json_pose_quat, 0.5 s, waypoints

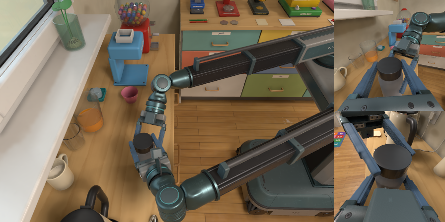R 844 323 927, 20 81 -55, 97 -25 -1, 68. L 845 320 993, 39 -88 -27, -91 -41 1, 61. Camera 745 703 1573, 4 -66 -75, -100 -3 -2
{"right": {"position": [0.844, 0.323, 0.927], "rotation": [0.293, -0.697, -0.539, -0.371], "gripper": 0.068}, "left": {"position": [0.845, 0.320, 0.993], "rotation": [0.331, 0.670, -0.433, 0.504], "gripper": 0.061}}

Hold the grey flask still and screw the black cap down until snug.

{"right": {"position": [0.843, 0.321, 0.928], "rotation": [0.289, -0.693, -0.547, -0.370], "gripper": 0.059}, "left": {"position": [0.846, 0.322, 0.992], "rotation": [0.397, 0.598, -0.532, 0.450], "gripper": 0.079}}
